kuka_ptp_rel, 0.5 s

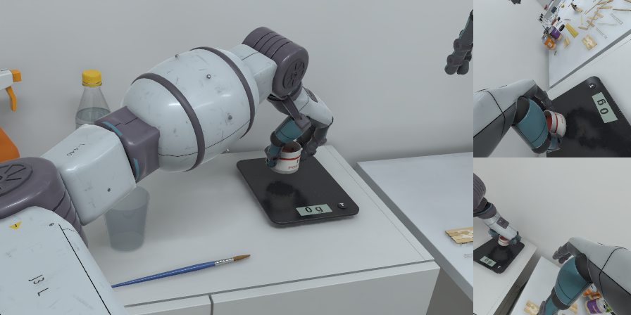R joints 105 60 -37 111 -114 98 -144, 732 -361 274, 0 0 -100, 100 0 0, 119, tips 21 -14 152, 30 130 154, 6 130 155. L joints 115 18 -73 80 66 -61 -15, 898 -123 73, 32 12 -94, -34 94 1, 48, tips 21 -21 153, 30 -89 155, 6 -90 155. Torso joints 288. Camera 37 273 579, 83 -28 -48, -29 -96 7

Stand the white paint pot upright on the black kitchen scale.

R: PTP_REL {A1 -0.14, A2 0.05, A3 0.00, A4 0.06, A5 -0.01, A6 -0.12, A7 0.04}
L: PTP_REL {A1 -1.40, A2 -0.85, A3 -0.98, A4 -0.02, A5 -1.87, A6 1.26, A7 1.23}
L: GRIP(33.4)
SET_torso({t1 0.9})
